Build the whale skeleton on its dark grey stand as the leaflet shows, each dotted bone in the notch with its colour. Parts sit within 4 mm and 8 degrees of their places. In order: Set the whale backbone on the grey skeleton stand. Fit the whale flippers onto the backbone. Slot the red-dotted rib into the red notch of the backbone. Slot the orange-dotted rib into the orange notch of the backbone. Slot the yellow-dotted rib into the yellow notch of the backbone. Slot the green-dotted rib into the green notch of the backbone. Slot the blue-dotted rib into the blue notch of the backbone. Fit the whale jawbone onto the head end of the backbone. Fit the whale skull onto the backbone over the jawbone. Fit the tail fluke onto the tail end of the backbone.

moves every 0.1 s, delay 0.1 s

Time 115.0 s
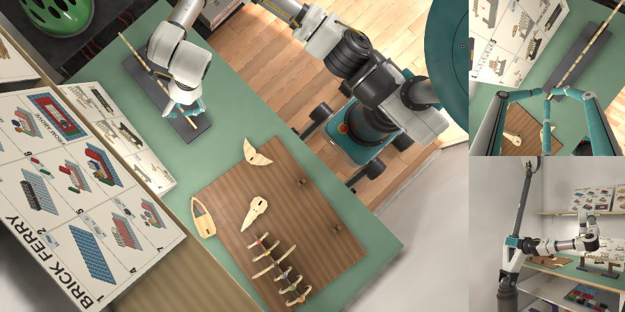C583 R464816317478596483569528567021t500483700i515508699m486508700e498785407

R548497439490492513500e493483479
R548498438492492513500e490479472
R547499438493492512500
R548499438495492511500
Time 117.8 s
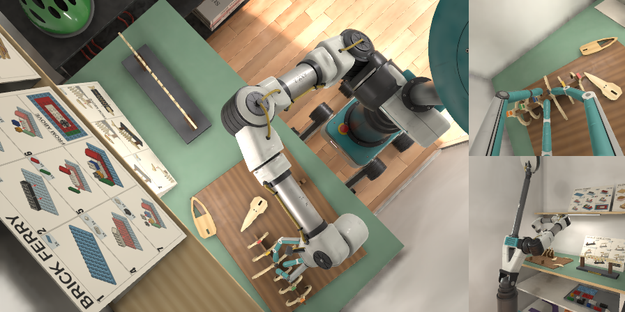C583 R531830213456584468529547583021t500483700i515508699m486508700e509756306

R501512500
R502509500t500503500i498499500m503498500
R501506500t500506500i496498500m505497500
R501504500t500506500m505497500
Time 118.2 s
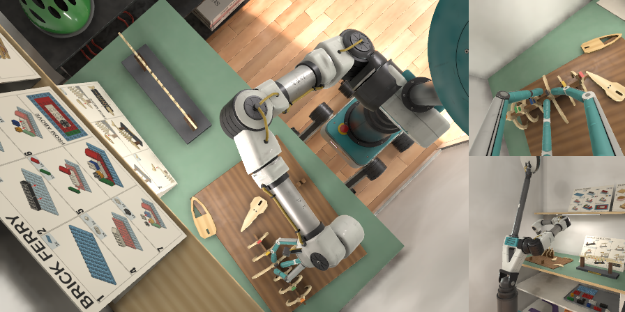C583 R530834213456584468529547583018t500485700i514508699m487507700e508758305

Rt500506500i496498500m505497500
Rt500506500i496498500m505497500
Rt500506500i500500501m505497500
Rt500502499i497498499m503499499
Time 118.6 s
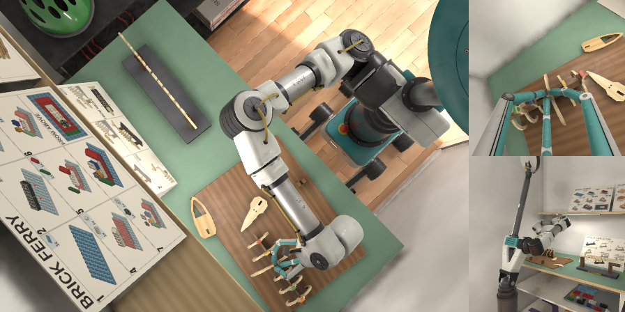C583 R530835213456584468529547583006t500493700i511506700m493503700e508759305

Rt500504498i490494496m507497497
Rt500504497m508496496
Rt500506498i489494496m509496497
Ri490495496m508497497
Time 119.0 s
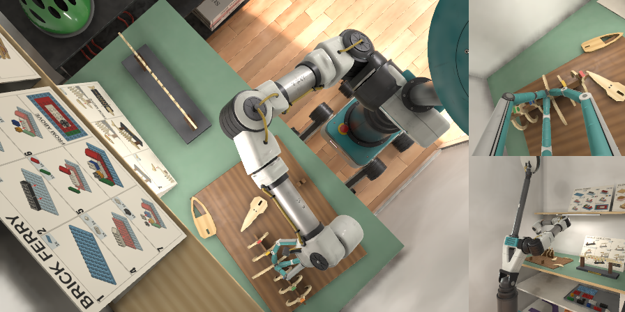C583 R530835213456584468529547583003t500494699i510506700m495502699e508759305

hold
R501497500m508496497
R501490500
R501480500
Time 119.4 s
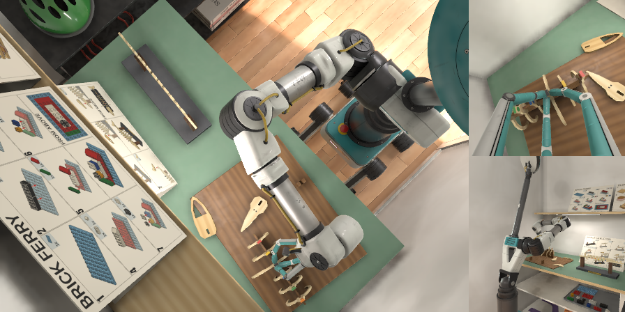C583 R530835213456584468529547583003t500494699i510506700m495502699e508759305

R501468501
R500460503e502483513
R494457512
R486458523500500500500
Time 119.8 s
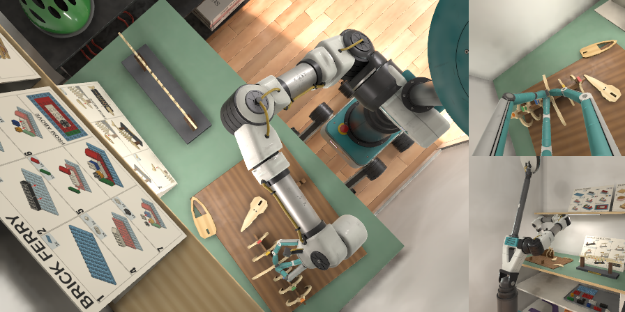C583 R530824214456584468529547583003t500494699i510506699m495502699e509755307

R476463539
R468470552
R462476562
R460482566500499500500
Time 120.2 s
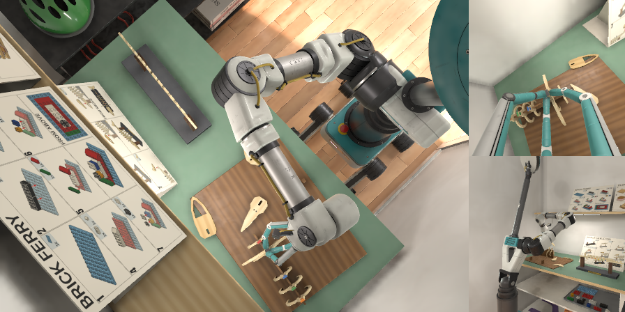C583 R521812227456584467529548583003t500494699i510506699m495502699e504750321

R459487567e474513577
R459491567e479516579
R459492567e484520581
R459494567501499500500
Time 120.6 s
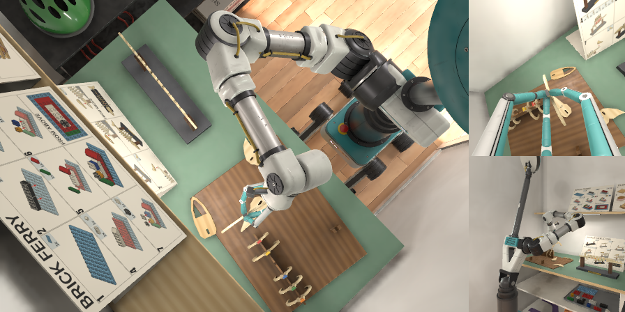C583 R507808251457584466528548583003t500494699i510506699m495502699e495753348

R459496567
R459497567
R459497568e505538577
R459498568
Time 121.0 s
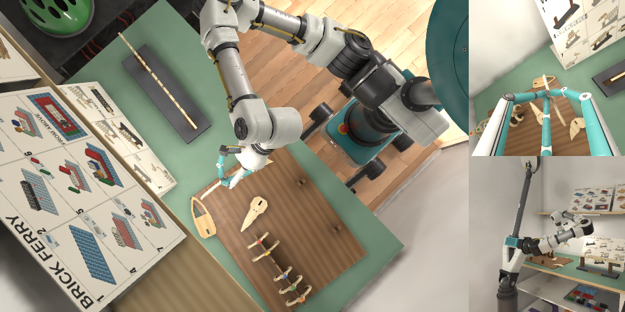C583 R492807274457584466527548584003t500494699i510506699m495502699e492764376

R459499568501499500500
R459500567
R459502567
R459503566
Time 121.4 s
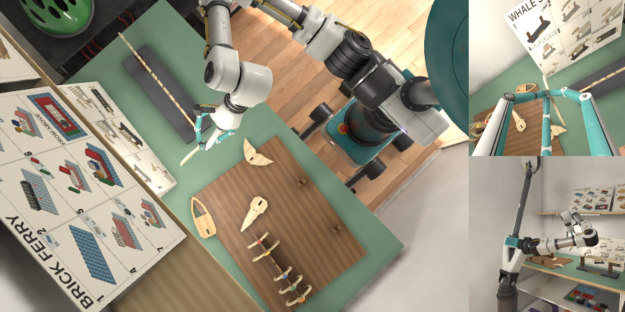C583 R477807298458584465526547584003t500494699i510506699m495502699e496779401

R462506562
R466507557501500501500
R472510547
R477511538
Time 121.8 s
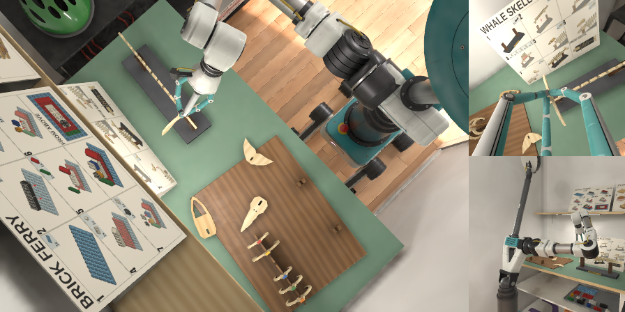C583 R464810320458584466526547584003t500494699i510506699m495502699e505793418

R484515527
R490516517
R496512509
Rt501504499i489495496
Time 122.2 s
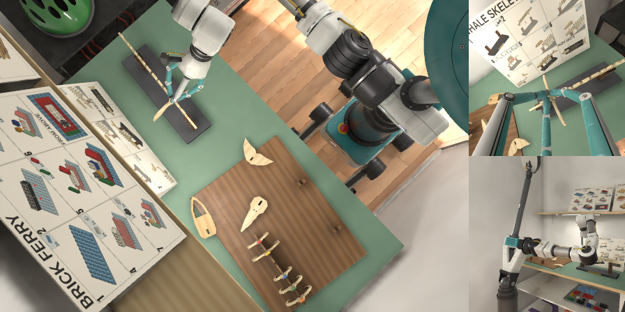C583 R458815329458584466526547584003t500494699i510506699m495502699e511801425

hold
Rt500506498i490495496
Rm508497497
R502499500500499500500
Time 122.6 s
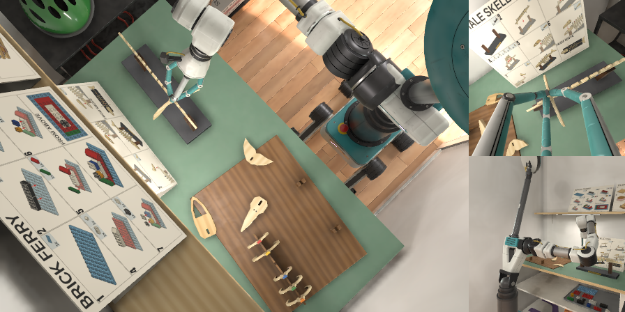C583 R458816330458584466526547585003t500494699i509507699m494502699e512802426

R502500500501497501500
R502502500502495503500
R502503500502493504500
R503504500503493504500
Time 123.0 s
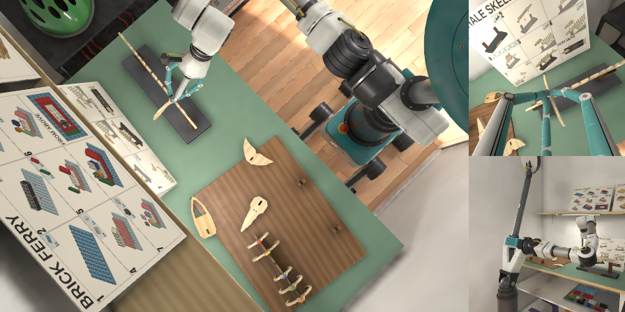C583 R458817330457584466521546586003t500494699i509507699m494502699e512802426

R503506500502495503500
R502508500501497501500
R502510500
R501510500
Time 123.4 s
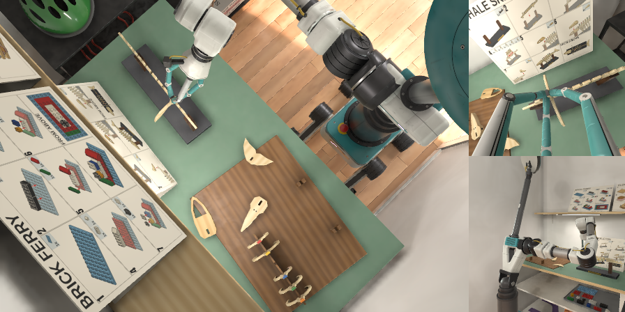C583 R458819330457583465515545588003t500494699i509507699m494502699e514803427

R502509500
R502508499
R502508500
R501508500
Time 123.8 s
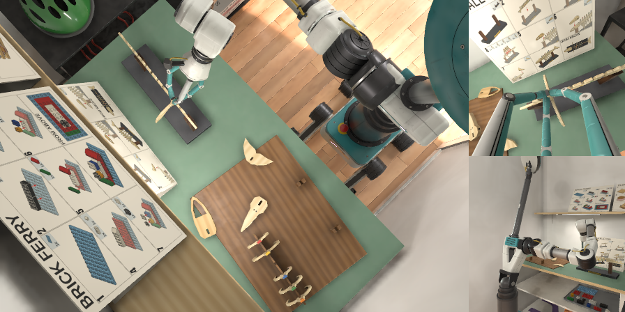C583 R458823330457583465515545588003t500494699i509507699m494502699e515805429

R501507500
R501505500
Re502508501
hold
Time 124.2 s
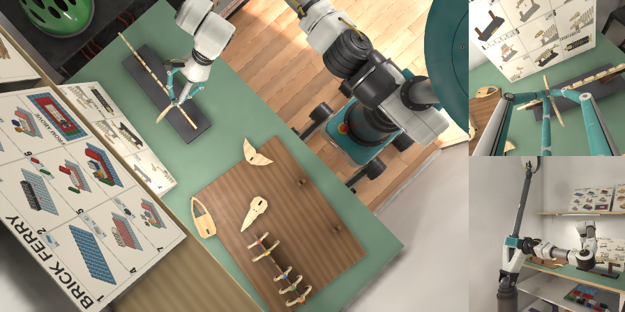C583 R458826330457583465515545588003t500494699i509507699m494502699e516805429

hold
R501500499
hold
Rt500504499i493496498m506498498
